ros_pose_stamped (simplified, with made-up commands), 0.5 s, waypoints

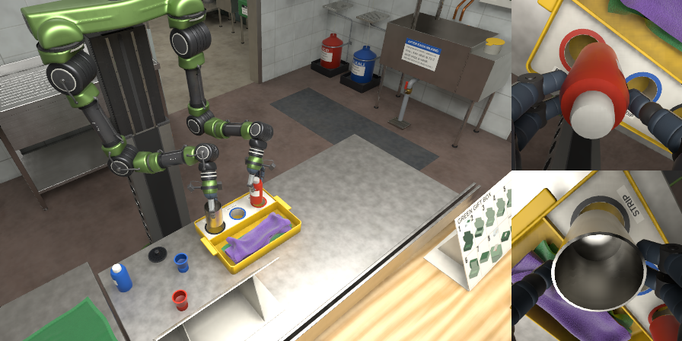R 430 45 166, 0 -1 -100, -86 51 0, 61, tips 0 -39 145, 12 40 146, -12 39 147. L 430 257 173, 1 -1 -100, 50 -87 1, 45, tips 0 31 144, 12 -32 146, -12 -31 146. Base. Camera 1345 -388 1216, -62 44 -65, 60 80 -3
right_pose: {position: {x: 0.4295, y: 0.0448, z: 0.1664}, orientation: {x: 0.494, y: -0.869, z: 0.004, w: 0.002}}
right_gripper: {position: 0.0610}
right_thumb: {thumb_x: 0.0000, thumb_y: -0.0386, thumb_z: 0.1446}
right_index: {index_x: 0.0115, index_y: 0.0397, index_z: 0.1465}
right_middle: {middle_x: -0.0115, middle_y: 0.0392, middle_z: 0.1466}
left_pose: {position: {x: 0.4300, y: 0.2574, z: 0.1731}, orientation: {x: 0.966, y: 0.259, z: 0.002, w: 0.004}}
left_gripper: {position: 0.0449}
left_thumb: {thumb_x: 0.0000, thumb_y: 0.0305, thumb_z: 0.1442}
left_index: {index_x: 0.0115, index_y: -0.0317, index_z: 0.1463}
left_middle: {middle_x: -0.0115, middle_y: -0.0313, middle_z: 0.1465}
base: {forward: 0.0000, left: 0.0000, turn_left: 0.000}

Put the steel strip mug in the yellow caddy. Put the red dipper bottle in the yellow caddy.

right_pose: {position: {x: 0.4276, y: 0.0513, z: 0.1537}, orientation: {x: 0.498, y: -0.867, z: -0.002, w: 0.001}}
right_gripper: {position: 0.0461}
right_thumb: {thumb_x: 0.0000, thumb_y: -0.0081, thumb_z: 0.1358}
right_index: {index_x: 0.0115, index_y: 0.0127, index_z: 0.1405}
right_middle: {middle_x: -0.0115, middle_y: 0.0132, middle_z: 0.1407}
left_pose: {position: {x: 0.4219, y: 0.2749, z: 0.1673}, orientation: {x: 0.966, y: 0.259, z: 0.001, w: 0.000}}
left_gripper: {position: 0.0299}
left_thumb: {thumb_x: 0.0000, thumb_y: 0.0016, thumb_z: 0.1339}
left_index: {index_x: 0.0115, index_y: -0.0070, index_z: 0.1393}
left_middle: {middle_x: -0.0115, middle_y: -0.0073, middle_z: 0.1395}
